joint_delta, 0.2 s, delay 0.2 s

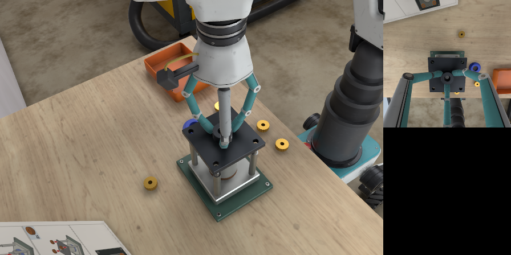R joints 117 9 -96 71 -71 94 1, 564 95 146, 0 1 -100, -49 -87 0, 28, tips 0 -20 198, 19 10 198, -18 11 198. Torso joints 254. Camera 750 373 594, -26 -56 -79, -86 51 -8

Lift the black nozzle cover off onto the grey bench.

R538515518437517562437485t500516495i480488493m520488493
